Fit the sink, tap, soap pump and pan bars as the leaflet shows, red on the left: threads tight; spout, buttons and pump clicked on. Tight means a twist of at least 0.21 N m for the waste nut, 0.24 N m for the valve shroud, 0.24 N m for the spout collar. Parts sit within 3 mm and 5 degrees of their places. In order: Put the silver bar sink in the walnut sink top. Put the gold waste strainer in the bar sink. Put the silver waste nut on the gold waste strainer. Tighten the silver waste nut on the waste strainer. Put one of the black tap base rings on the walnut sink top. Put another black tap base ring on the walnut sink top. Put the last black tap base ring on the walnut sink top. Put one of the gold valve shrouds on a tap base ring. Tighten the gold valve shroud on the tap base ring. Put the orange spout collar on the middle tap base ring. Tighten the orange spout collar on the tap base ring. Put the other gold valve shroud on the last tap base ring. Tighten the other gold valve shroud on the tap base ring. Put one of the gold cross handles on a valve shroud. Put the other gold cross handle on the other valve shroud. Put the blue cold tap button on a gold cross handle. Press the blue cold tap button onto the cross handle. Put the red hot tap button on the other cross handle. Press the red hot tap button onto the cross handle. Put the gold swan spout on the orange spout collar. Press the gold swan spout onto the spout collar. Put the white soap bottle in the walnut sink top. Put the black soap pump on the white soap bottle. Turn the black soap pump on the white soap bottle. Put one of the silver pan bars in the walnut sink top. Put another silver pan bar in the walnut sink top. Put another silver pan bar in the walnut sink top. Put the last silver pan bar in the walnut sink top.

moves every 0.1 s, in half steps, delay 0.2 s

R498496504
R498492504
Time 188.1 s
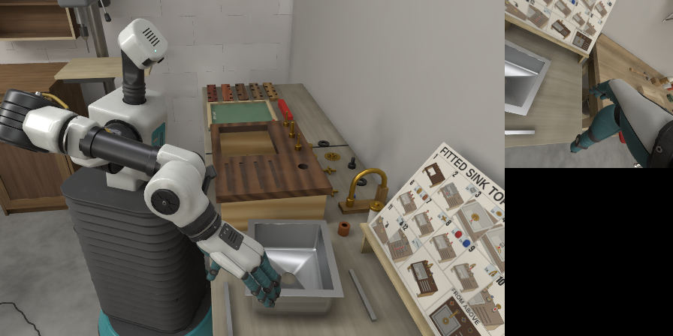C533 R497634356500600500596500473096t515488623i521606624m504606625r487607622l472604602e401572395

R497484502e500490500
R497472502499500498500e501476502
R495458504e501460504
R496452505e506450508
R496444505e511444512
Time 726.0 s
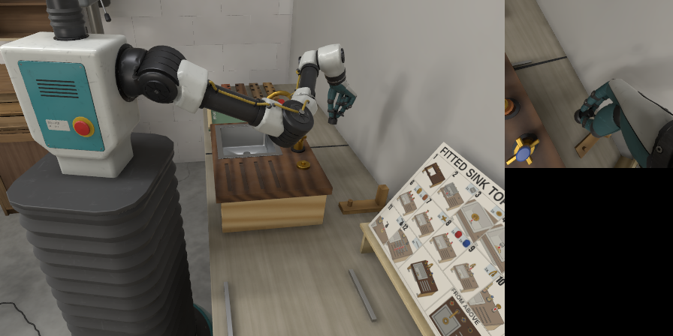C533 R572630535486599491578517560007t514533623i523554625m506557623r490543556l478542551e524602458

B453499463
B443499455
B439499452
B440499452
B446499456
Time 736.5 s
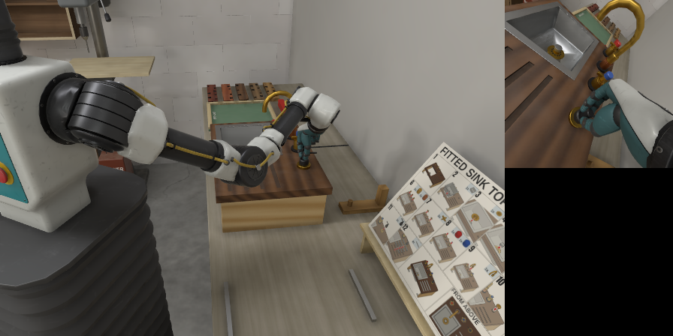C533 R544652503501600497484503599007t514532624i523553625m505556623r490543556l478542551e494614426

hold
hold
Rt501517495i498490496m500492496
Rt502523491i497488494m500489494
R498498497t503525491i497487494m500488494
R498502497t503521492i497489495m500490494
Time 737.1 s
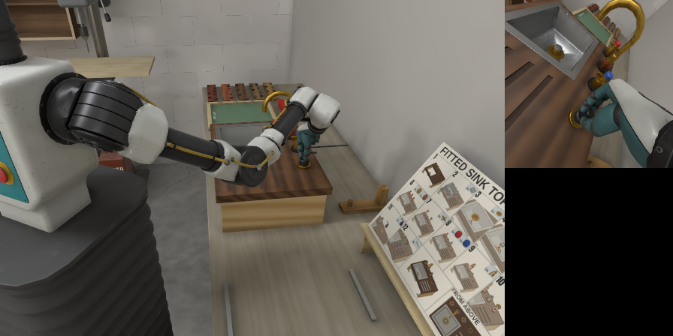C533 R544652503501600497484503599006t514532624i524552625m505556623r490543556l478542551e494614426

R498506497t502516495i498492497m500491496
R496510498t502519494i497491497m500490495
R497512500t503522492i497489495m500489494
R497518500t503525490i496488494m499488493
R496522498
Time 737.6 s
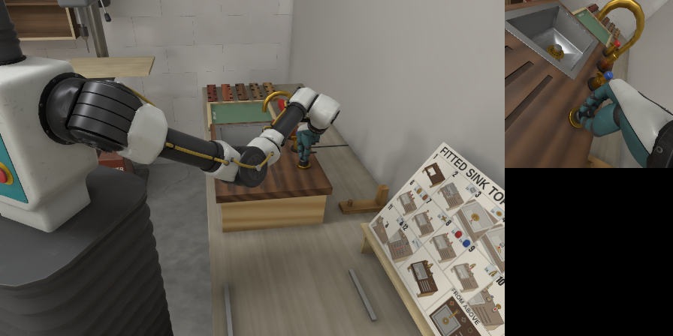C533 R544652503501600498484502599006t514533624i524552625m506556623r490543556l478542551e494615425

R496524498i496490495m499488494
R499528498i497489495
R499532498t505527489i497488495m501491497
R501500502498500501500
R500500500
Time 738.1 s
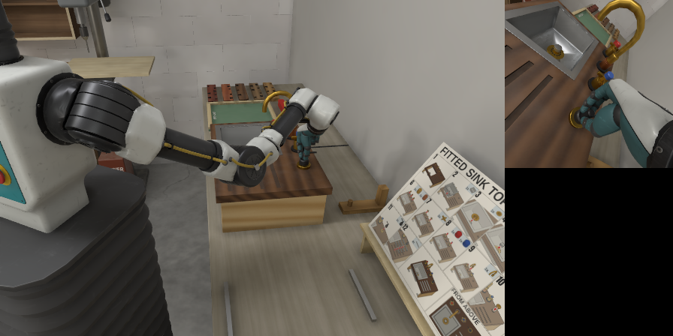C533 R544652503502600499484502599005t514533624i524551624m505555623r490543556l478542551e494614426

hold
hold
hold
hold
R496504498
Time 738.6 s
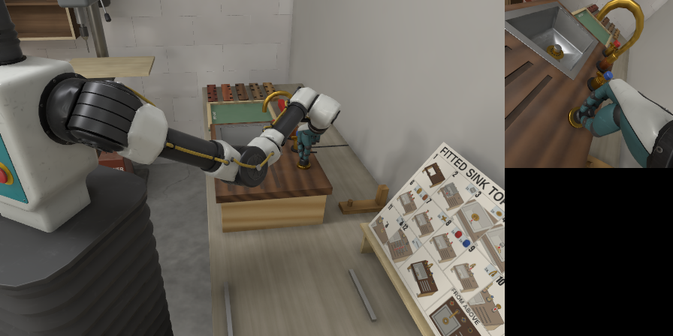C533 R544652503501600498484502599006t514534623i524553625m506556624r490543556l478542551e494614426

R496506498
R496510498498500501500
R496512498
R496514498
R497518500
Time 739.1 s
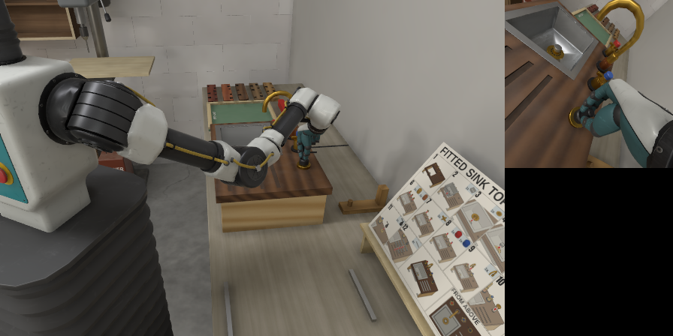C533 R544652503501600498484502599006t514534623i524552625m506556624r490543556l478542551e494615425

R497520500
R497522500
R497526500
R499528498
R498530497
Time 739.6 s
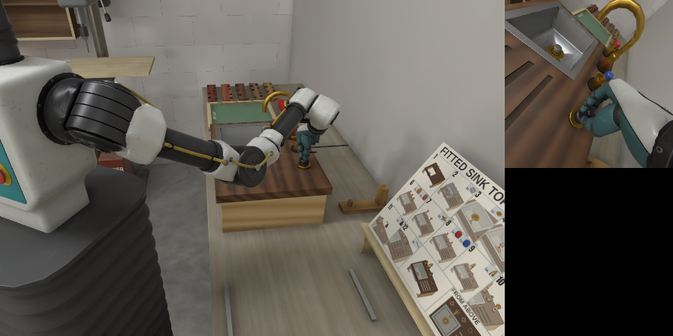C533 R544652503502600498484502599006t514534623i524552625m506556624r490543556l478542551e494614426

R498534497
R496536498
R498538497
R499540498
R499544498
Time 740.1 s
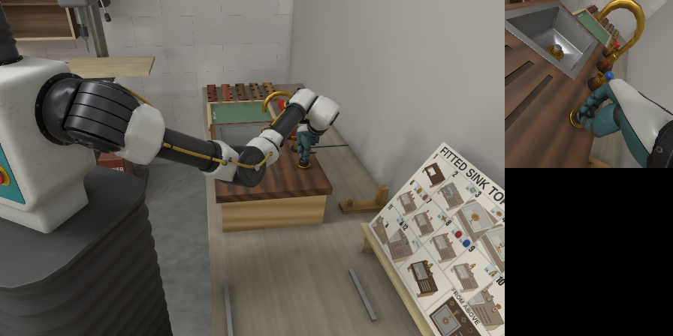C533 R544653503502600499484501599006t514533624i524551625m506556624r490543556l478542551e494614426

R499546498
R502502506500500500500
hold
hold
hold
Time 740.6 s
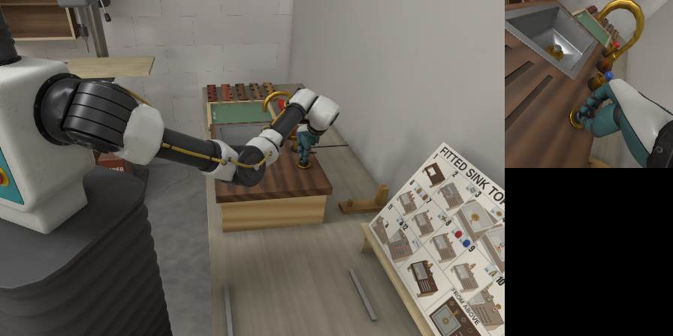C533 R544652503502600499485501599006t514533624i524551625m506555624r490543556l478542551e494614426

hold
hold
R498500501t504525490i497488495
R498494501t504523491i497489495m499492495
R498488501t503522492i497490495
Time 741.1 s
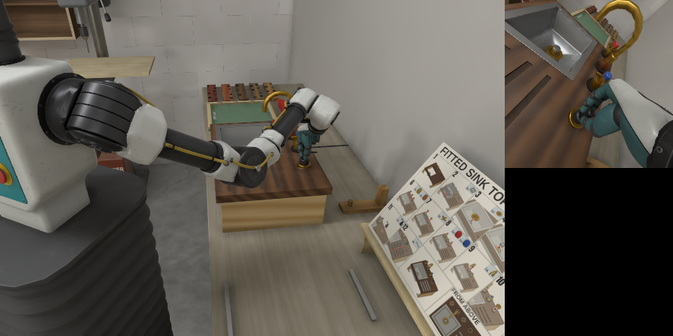C533 R544652503502600500485501599006t514533623i524552625m506556624r490543556l478542551e494615425

R498484501500500500500t503521493i497490496m500492496
R498482501t503520493m500493496
Ri497490496
Rt503519493m500493496
Rt503519494
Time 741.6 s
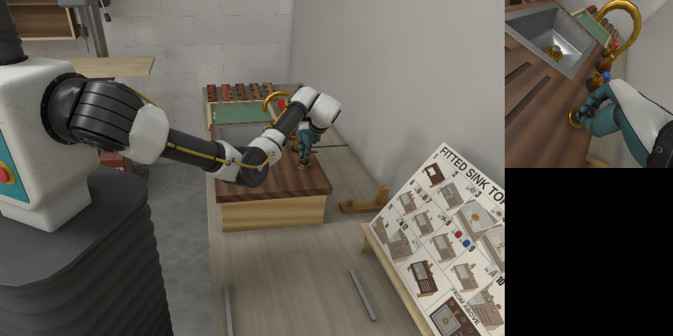C533 R545651503501600499485501599006t514533624i524552625m506556624r490543556l478542551e494614425

R497492502t503518494
hold
R496496501
R494502499503498498500
R493508498505498496500
R494514495505498496500
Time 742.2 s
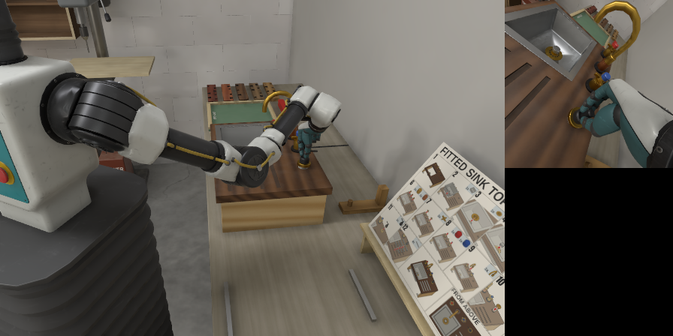C533 R545651503501600499485501599006t514533624i524552625m506556624r490543556l478542551e494614425

R495512496
hold
hold
R498504501500500500500
hold
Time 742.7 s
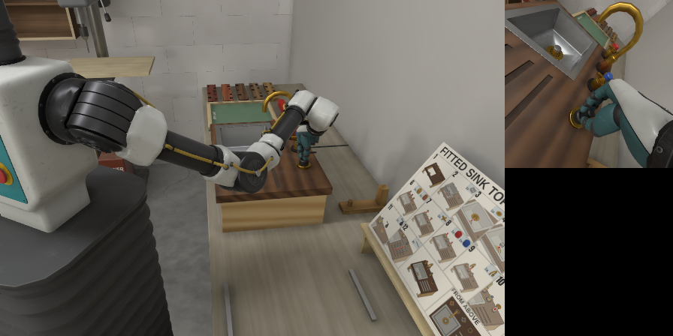C533 R544652502503600502483499599006t514533624i524552625m506556624r490543556l478542551e494617423

R498498501
hold
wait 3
R497496500
hold
hold
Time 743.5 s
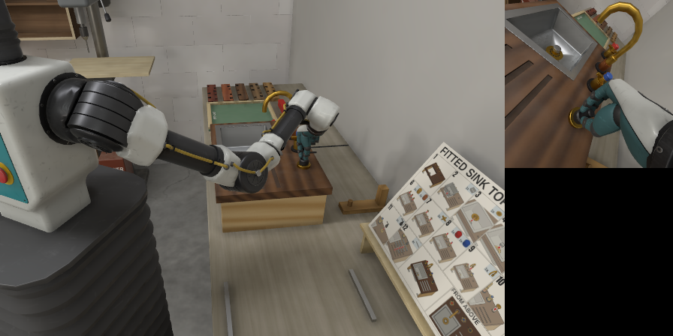C533 R544652503503600502484499599006t514533624i524552625m506556624r490543556l478542551e494617423

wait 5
Rt503516495i498492496m500494497
Rt501507498i499497499m500498499
Rt500499500i500501500m500501500
Rt500497500i500503500m500503500
Rt500495500i500504500m500504500
Rt501492500i500515500m500509500r500499504l501498502
Ri499514500m500507501l500499503
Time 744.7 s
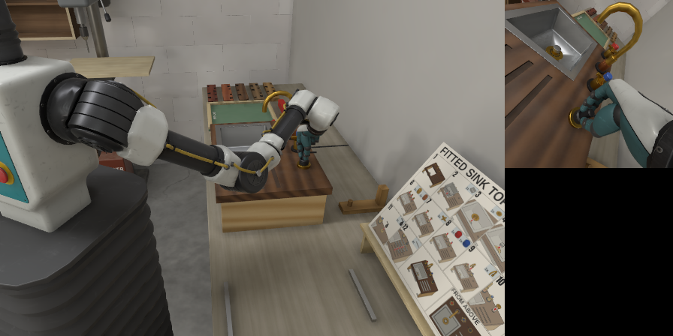C533 R544652503503600502484499599010t514531624i524554625m506559624r490543556l478542551e494617423

Rt501498500i499509500r500497504l501498505
Rt500502501i500502500r500499505
Rm500501500r500499505l500500502
Ri500499500r500500504l500500502
R496498498
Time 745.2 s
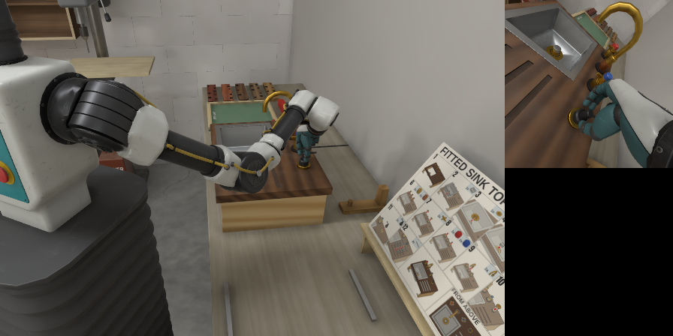C533 R544652503503600502484499599027t515525624i524568625m506567625r490540561l479540556e494617422

R496502498r500500502l500500502
R497498500r500500501
R497488500l501500501
R497472500
R496460498
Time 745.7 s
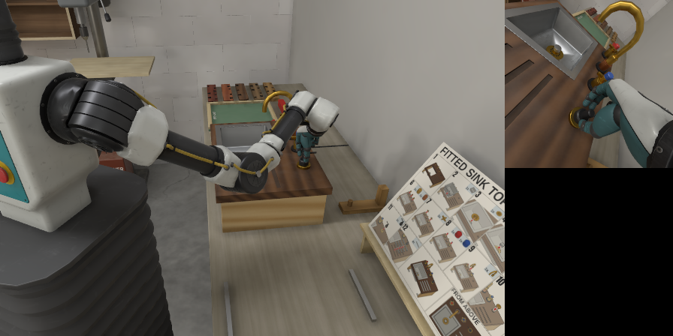C533 R544653503503600502484499599026t515526625i524567625m506567625r490540566l478540558e494617422

R498454497l500499501
R499454496
R499466496
hold
hold
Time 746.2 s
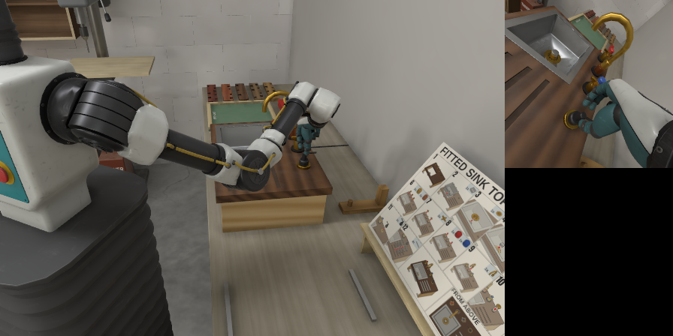C533 R544645502503600502484499599026t515526625i524567625m506567625r490540566l479539559e495615423

hold
hold
R497492500500514500500
R497488500500532500500
R496482498500552500500
R496478498500564500500
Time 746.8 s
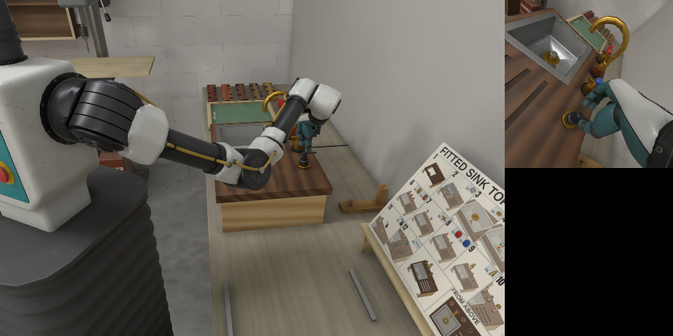C533 R544643502503600502486499599026t515526625i524567625m506567625r490540566l479539560e496615422

R497476500501572502500
R497476500501576502500
R497478500501578502500
R497478500500576500500
R499476498500576500500
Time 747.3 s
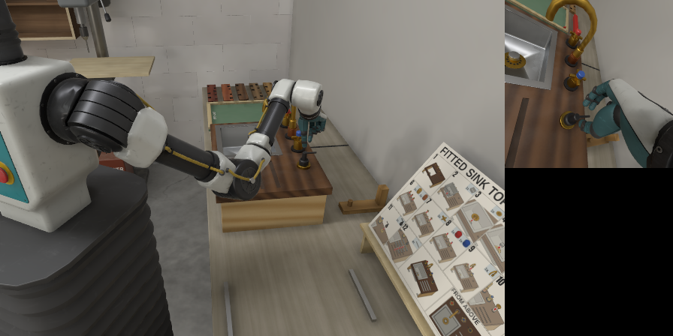C533 R544638502503600501539498592026t515526625i524567625m506567625r490540566l479539560e489622422

R499474498500578500500
R499476498500578500500
R497476500500576500500
R497476500498576501500
R497476500498576501500
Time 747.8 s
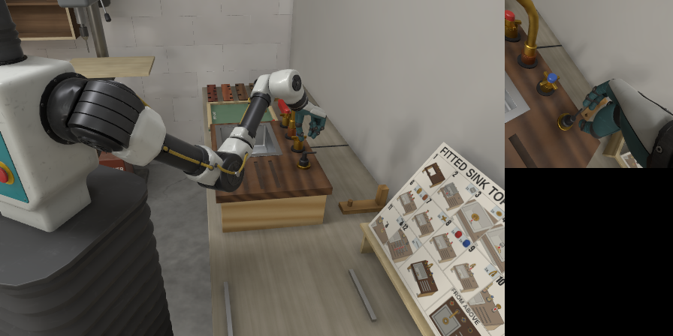C533 R545633502502600500587498549026t515526625i524567625m506567625r490540566l479539560e479622433

R499476498500576500500
R499476498500576500500
R499476498501574502500
R499476498500570500500
R496480498500556500500
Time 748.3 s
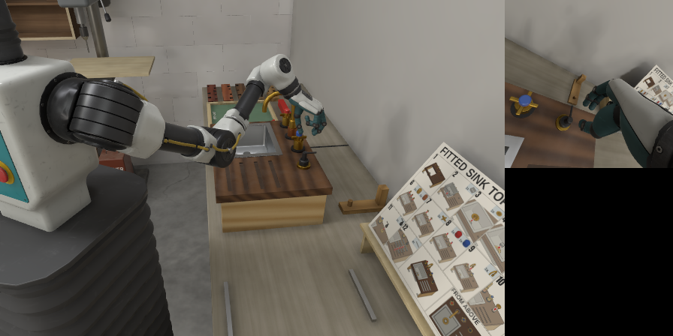C533 R545629502500600499599499486026t515526625i524567625m506567625r490540566l479539560e475611446

R496484498500538500500
R498492497500520500500
R498494497
hold
hold
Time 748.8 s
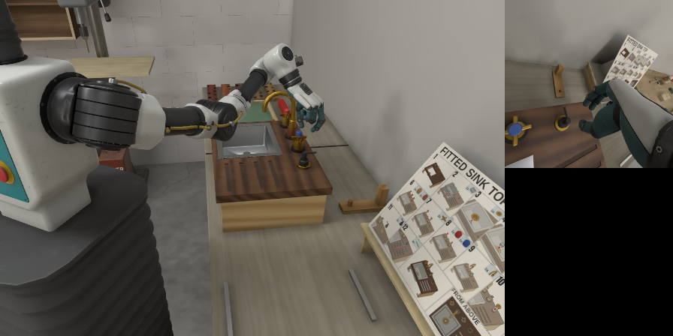C533 R545625502500600499585500447026t515526625i524567625m506567625r490540566l479539560e476598454

hold
hold
hold
R496498501
hold
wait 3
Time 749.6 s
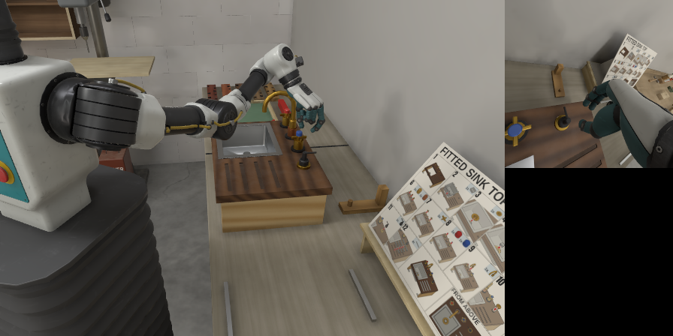C533 R545625502500600499585500447026t515526625i524567625m506567625r490540566l479539560e476598454

B504506494
B511515485
B519526474
B525535465
B531543457
B535548452
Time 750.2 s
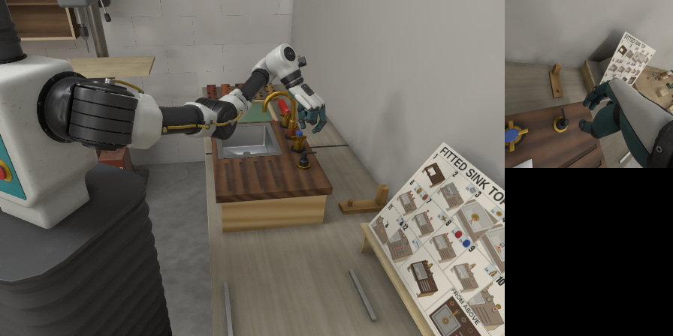C533 R546625501499600500582500443026t515526625i524567625m506567625r490540566l479539560e474597457

B538551449
B538551448
B537548450
B533543456
R501496494 B527537463
